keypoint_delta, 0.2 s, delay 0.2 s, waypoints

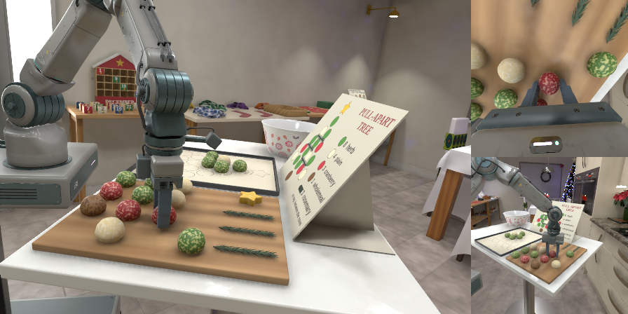R -110 272 509, -1 100 -1, 37 0 -93, 41. Base. Camera 303, 3 28 96, 99 -10 0

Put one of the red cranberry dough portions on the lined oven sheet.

R502469513501501496498501505 B500500500
